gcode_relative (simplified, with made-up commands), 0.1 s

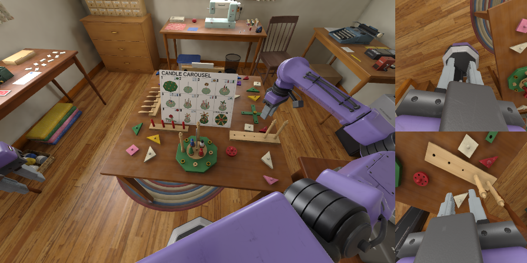R 419 -498 964, 1 1 -100, 15 -99 -1, 30. L 402 329 1050, 0 0 -100, 50 -87 0, 27. Base. Camera 119 -29 1426, 56 -24 -79, -39 -92 0

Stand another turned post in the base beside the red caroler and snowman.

T1 G91 G1 X-2.7 Y-8.9 Z-3.0 A-0.2 B0.1 C-0.3 S37.9
